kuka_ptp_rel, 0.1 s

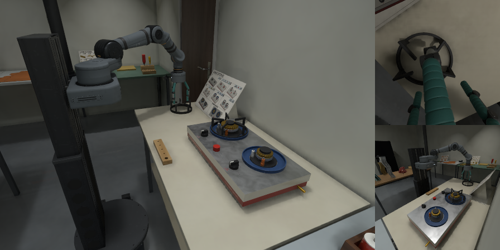R joints -60 33 70 66 -14 52 2, 564 343 87, 1 0 -100, 19 -98 0, 110. Torso joints 878. Base. Camera 107 -973 588, 33 83 -45, 93 -37 1

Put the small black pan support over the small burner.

PTP_REL {A1 0.18, A2 -0.12, A3 0.24, A4 -0.24, A5 0.01, A6 0.02, A7 -0.07}
